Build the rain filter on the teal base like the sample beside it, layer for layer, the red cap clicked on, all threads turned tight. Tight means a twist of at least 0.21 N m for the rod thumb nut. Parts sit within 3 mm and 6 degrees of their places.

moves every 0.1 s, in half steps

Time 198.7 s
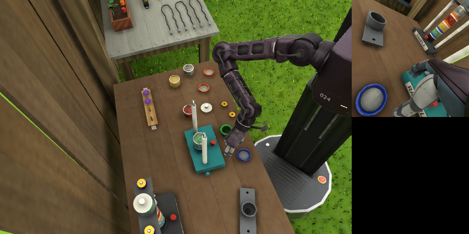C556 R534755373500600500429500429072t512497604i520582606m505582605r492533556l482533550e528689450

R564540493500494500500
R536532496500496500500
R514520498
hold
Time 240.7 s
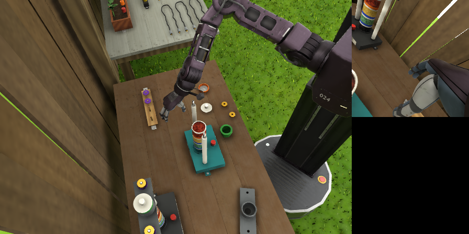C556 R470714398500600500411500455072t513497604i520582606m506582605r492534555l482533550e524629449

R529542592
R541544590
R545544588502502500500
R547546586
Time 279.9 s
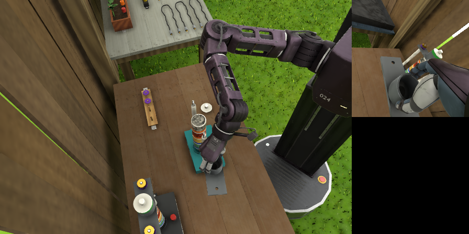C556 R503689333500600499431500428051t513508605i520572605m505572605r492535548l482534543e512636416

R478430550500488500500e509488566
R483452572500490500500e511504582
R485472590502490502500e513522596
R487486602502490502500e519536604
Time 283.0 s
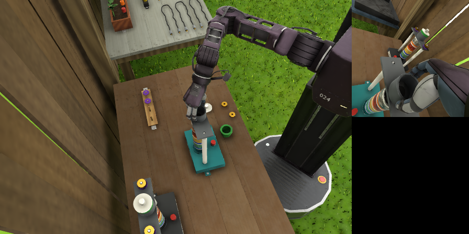C556 R494690381502600499443500418051t513508605i520572605m505572605r492535548l482534543e528657464

R502510498
R502510498
R502510498
R502510498
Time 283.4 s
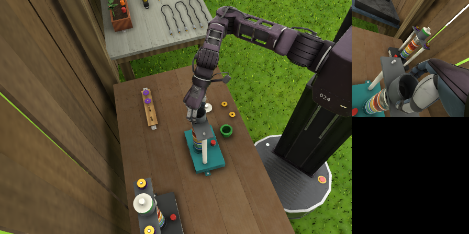C556 R494692381502600499443500418051t513508605i520572605m505572605r492535548l482534543e528657464

R502510500
R502510500
R502510498
R502508498
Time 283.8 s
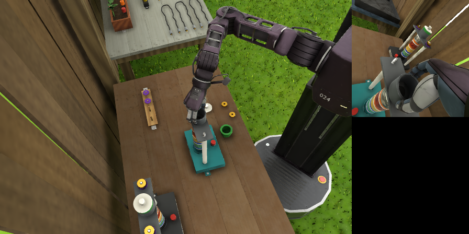C556 R494695381502600499443500418051t513508605i520572605m505572605r492535548l482534543e528657464

hold
hold
Rt501515498i499493499m500493499r500501499l500501500
R502500498500502500500t500505500i500498500m500498500r500501500
Rt500499500i500501500m500501500r500499500l500499500
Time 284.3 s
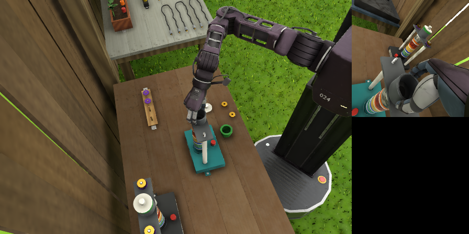C556 R494695381502600499443500418053t513507605i520573605m505572605r492535548l482535543e528657464

R502496498t500497500i500503500m500503500r500499500l500499500
R500482500t500495500i500505500m500505500
R496468502500502500500t500486500i500513500m500513500r500500503l500500502
R486464512500508500500t500489500i500508500m500510500l500500503
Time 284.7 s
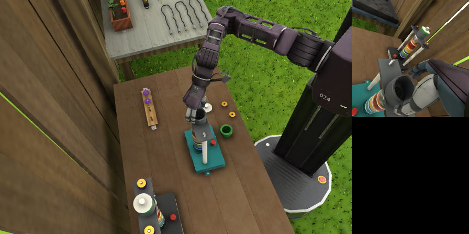C556 R494690382502600499441500419073t513497605i520583606m505582605r492534549l482533544e528657464

R472470526500514500500i500505500m500506500r499501505l500501504
R454484542500524500500r500500504l501499504
R440498557502532500500r500499504l501499503
R435512565502538500500l501499502
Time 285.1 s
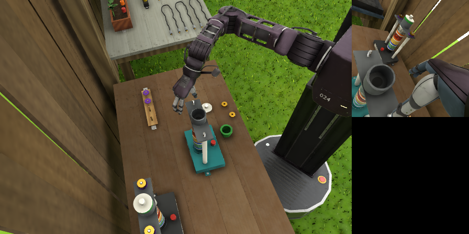C556 R483688392502600499427501431079t513494605i520585606m505585605r492534554l482533549e530658466

R437522565500538502500e514520512
R441532567500540502500r500500501l500500501e514522512
R447544566502538502500e514522512
R455558568502538502500
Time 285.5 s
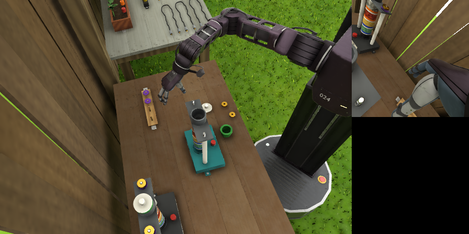C556 R470696407502600498411501455079t513494605i520585606m505585605r492533555l482533550e533662469

R461570568502538502500
R469576566502536502500
R475582564500534500500
R477586566500536500500
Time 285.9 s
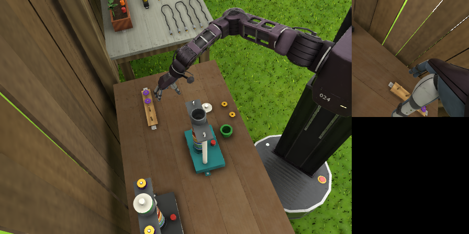C556 R464711419501600498403501477079t513494605i520585606m505585605r492534555l482533550e536665471

R477584564502534502500e500486502
R475582564502534502500e490474494
R471578566502536502500e476470482
R467576568502538502500e464480468
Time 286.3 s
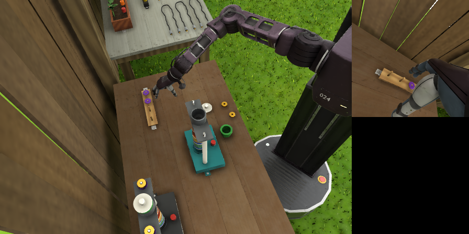C556 R457731436500600499400500506079t513494605i520585606m505585605r492534555l482533550e534661470

R465574568502538500500e458490458
R465572564502536500500
R467568562502534502500
R474552546500526502500e468520450
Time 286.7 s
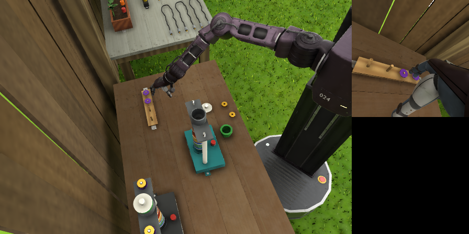C556 R450746450500600500405500531079t513494605i520585606m505585605r492534555l482533550e525660460

R484534530500518500500e480522464
R496518514
hold
R502498498
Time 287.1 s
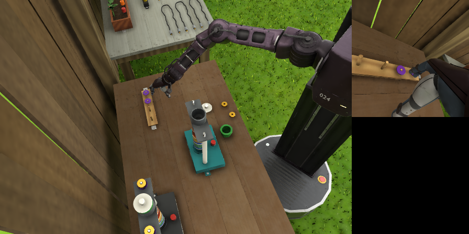C556 R449749453500600500407500536079t513494605i520585606m505585605r492534555l482533550e522663455

hold
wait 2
B496496504
B489488510
B480478516
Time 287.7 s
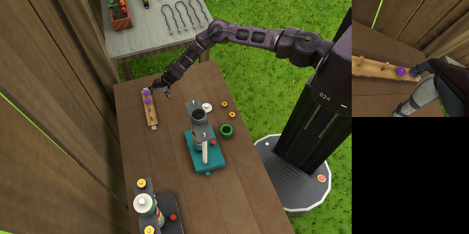C556 R448749452500600500406500535079t513494605i520585606m505585605r492534555l482533550e521663457

B473470522
B468464527
B463459531
B459455535
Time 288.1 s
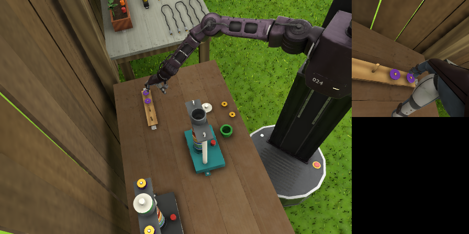C556 R442750459500600500404500527079t513494605i520585606m505585605r492534555l482533550e515663468

B458452537
B457451537
B458453535
B461456533
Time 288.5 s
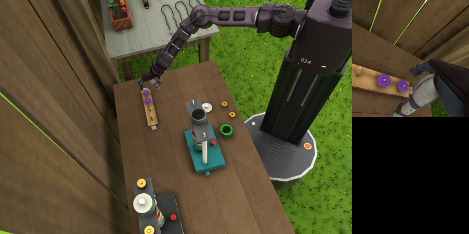C556 R433750466500600500401500516079t513494605i520585606m505585605r492534555l482533550e505663483

B465460531
B470466526
B477474520
B484482514
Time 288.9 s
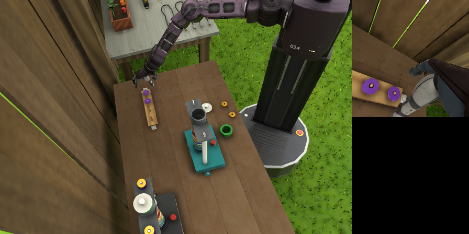C556 R426750470500600500400500509079t513494605i520585606m505585605r492534555l482533550e496663493

B491491507
hold
hold
hold
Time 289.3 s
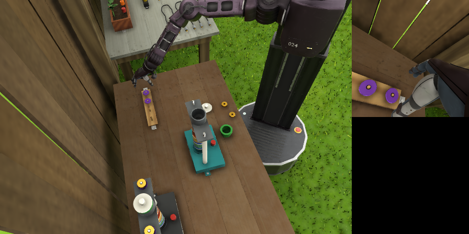C556 R425749471500600500400500507079t513494605i520585606m505585605r492534555l482533550e495663495

hold
hold
hold
hold
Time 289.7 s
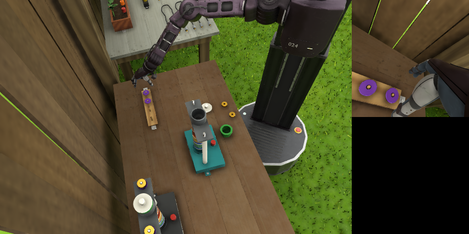C556 R425750471500600500400500507079t513494605i520585606m505585605r492534555l482533550e495663495

R504498498500502502500
hold
R502500500500500500500
R502498500500500500500
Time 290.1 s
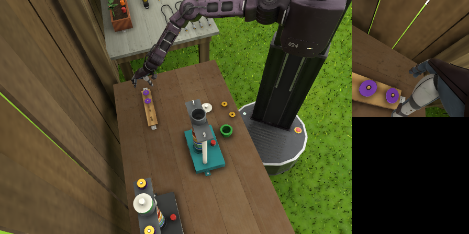C556 R425750471500600500400500508079t513494605i520585606m505585605r492534555l482533550e495663495

Ri499501500m500495500
Rt500499499i497502499m499476494
Rt500497499i494503499m499457477
Rt500496499i494504498m500460464
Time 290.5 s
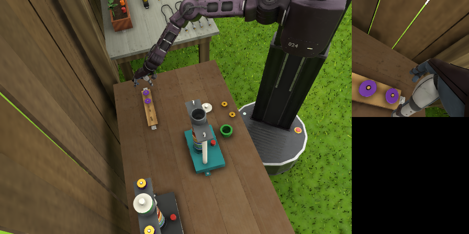C556 R425749471500600500400500508066t513493604i517585606m504559598r492534555l482533550e495663495

Rm501477467
Rm501493482
Rm501498494
Rm500500495
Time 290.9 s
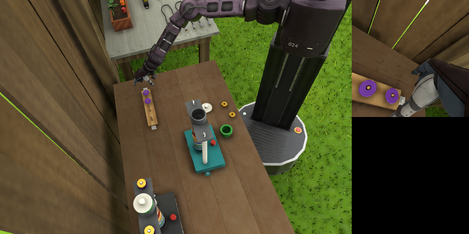C556 R425749471500600500400500508059t513490603i513586605m505536566r492534555l482533550e495663495

R504504498t500505501i500496500
R504528498t500510499i500489494
R502554498t500512495i500489491
R502558498t500513488i500491488
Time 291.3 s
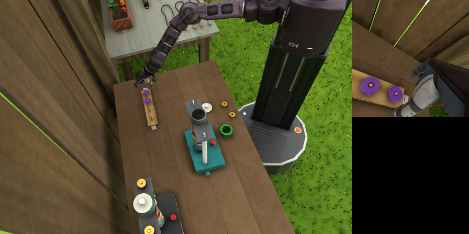C556 R425755471500600500400500508043t513499603i513574602m505537562r492534555l482533550e494667490

R504548500t500511488i500495491
R504532500t500504493i500497494
R504522500t500502497i500500499
R504514500t500503500i500497500r500500499
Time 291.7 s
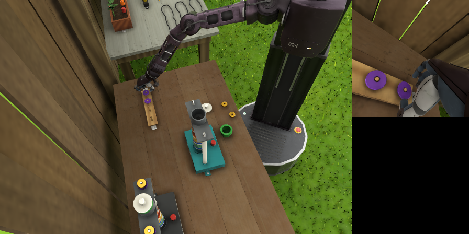C556 R425763470500600500400500508032t513509592i513569592m505537562r492534555l482533550e494673485

R504512500t500502498i500498499r499500500e502520494
R502510498t499502500i500497499e504520496
R504510500t500506500i501494498m500500497r500500498l500500498e504518496
R504506500t500499500i500501500m500499500r501500500l500501500
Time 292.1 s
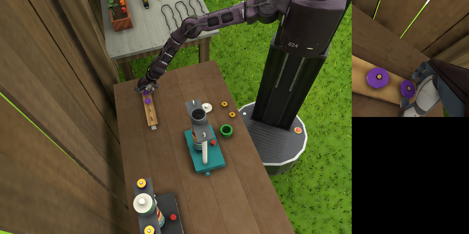C556 R425766470500600500400500508027t513512591i513566592m505537562r491533555l482533550e495676484

R504504500m500500501r500500501l500500501
Rt500497499l500500501
hold
hold
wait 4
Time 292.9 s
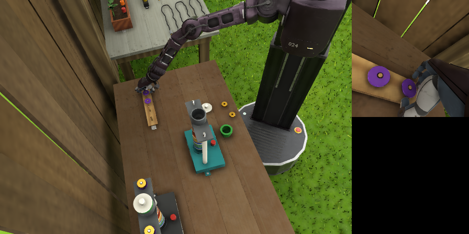C556 R425767470499600500400500508029t513511591i513568592m505537563r491533556l482533550e495677483

R506496500
hold
hold
hold
Rt500505500i500495500
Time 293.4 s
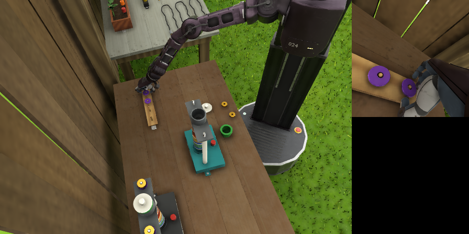C556 R425767470500600500400500508029t513511591i513568592m505537563r491533556l482533550e495677484

hold
Rt501505500i501495500
Ri501495500
Ri501495500
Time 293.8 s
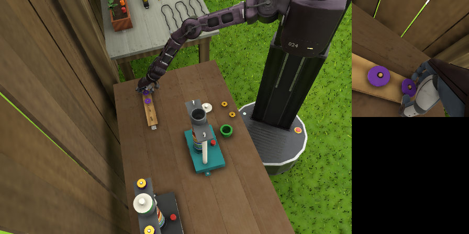C556 R425767471499600500400500508021t514516591i514562592m505537563r491533556l482533550e495677484

Rt500501500i500495500
Rt500502500i500495500
Rt500503500i500500499
Rt500501500i500498499r500500499
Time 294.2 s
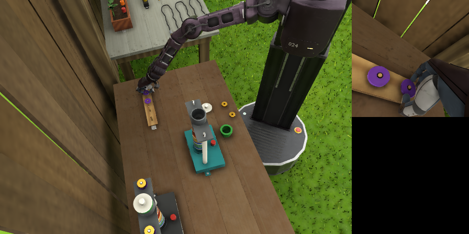C556 R425767471499600500400499508018t514517591i514559592m505537563r491533556l482533550e495676484

Rt500504499i501495498m500500497r500500498l501500498
R504490498t500503499r500500497
R504472498t500504498i501494498l501500498
R510452490500496500500m500500497r500500498l501500498
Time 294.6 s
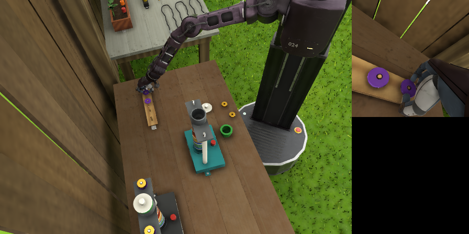C556 R425765470500600500400500508018t514518591i514559592m505537560r491533553l482533548e495674485

R522436474500494498500r500500498
R534430454500490498500m500500497r500500498l500500498
R543428436500486500500
R549430426500484500500m500500497r500500498l500500498
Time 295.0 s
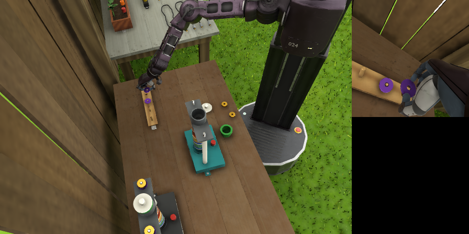C556 R431751461500600500400500501018t514518591i514559592m505537557r492533551l482533546e495664495

R553434422500484500500
R555436420500482500500
R553436420500482500500
R553436420500482498500
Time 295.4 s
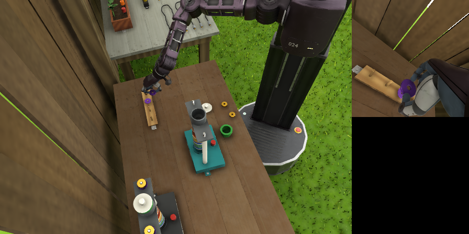C556 R442737445499600500401499488018t514518591i514559592m505537554r492533550l482533545e496660499

R553436418500482498500
R553438420500482500500
R553436420500482500500
R553436420500482500500
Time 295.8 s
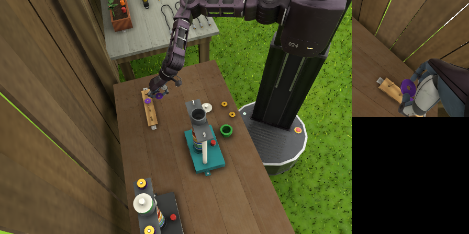C556 R452723428499600500403499476018t514518591i514559592m505537554r492533550l482533545e495659496

R553434420500482500500
R551434420500484498500
R551432422500484498500
R551432424500484500500
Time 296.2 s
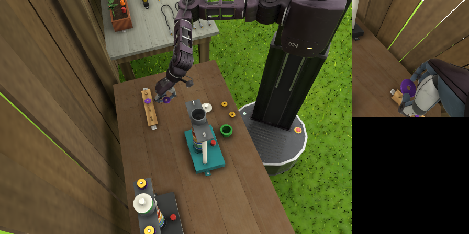C556 R463709411500600500407500464018t514518591i514559592m505537554r492533550l482533545e493657487

R551430424500484500500
R551434422500484500500
R553434420500484500500
R557442419500484500500
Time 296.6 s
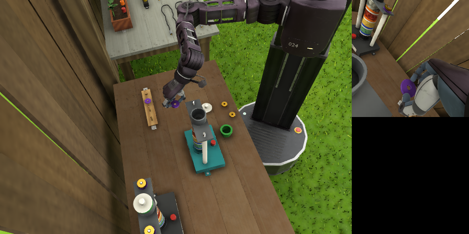C556 R474695395500600500412500453018t514518591i514559592m505537554r492533550l482533545e492655474

R561450417498484500500e511414428
R565462413498482500500e519404426
R567476415500482500500e525428422
R571500417500482500500e529452420
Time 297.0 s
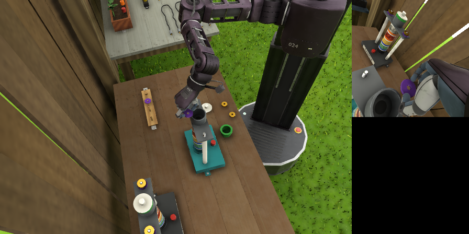C556 R487687376500600500418500442018t514518591i514559592m505537554r492533550l482533545e495639457

R569522421500482500500e529476422
R555534440498486500500e521500440
R538538464498490500500
R520528484
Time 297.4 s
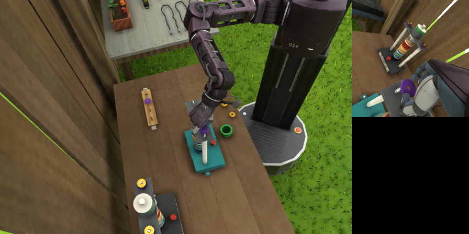C556 R498694363500600500425500434018t514518591i514559592m505537554r492533550l482533545e500637444

R508512496
hold
hold
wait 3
R500500502
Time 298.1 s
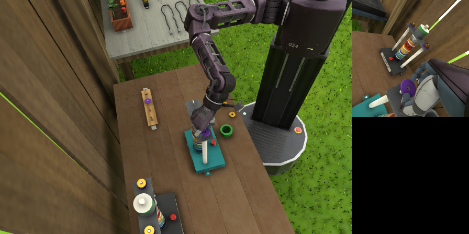C556 R499695363500600500425500434018t514518591i514559592m505537554r492533550l482533545e500638444

hold
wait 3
R502498502
R502500502
R502504502
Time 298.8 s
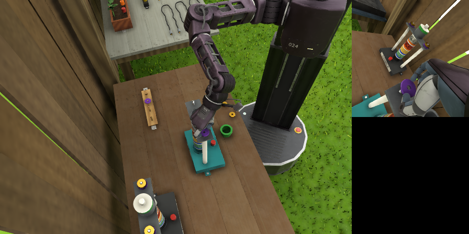C556 R498696363500600500425500434018t514518591i514559592m505537554r492533550l482533545e500638444

R504506502
R504504502
R502502500
R502502500
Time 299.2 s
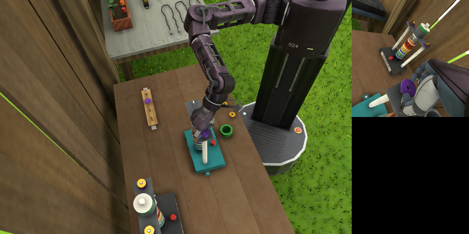C556 R498697363500600500425500434018t514518591i514559592m505537554r492533550l482533545e500639444

R504504502
R504508502
R502510502
R502510500
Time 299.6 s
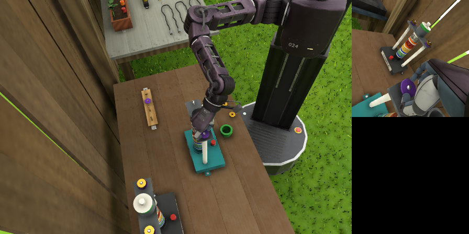C556 R498699363500600500425500434018t514518591i514559592m505537554r492533550l482533545e500640444

R502512500
R504512500
R504510502
R504508502
